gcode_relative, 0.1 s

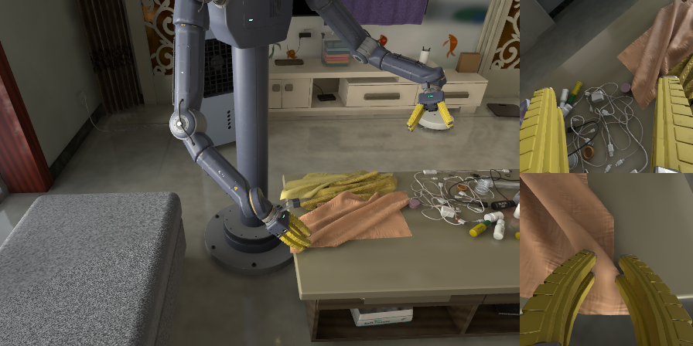R 591 -180 540, 51 57 -64, 74 -67 0, 27. L 595 414 796, 53 -67 -51, -85 -44 -30, 110. Camera 1270 -849 1455, -68 48 -56, 58 82 -1

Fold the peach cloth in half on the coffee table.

T1 G91 G1 X-2.3 Y-3.6 Z0.4 A0.0 B0.0 C0.0 S26.3
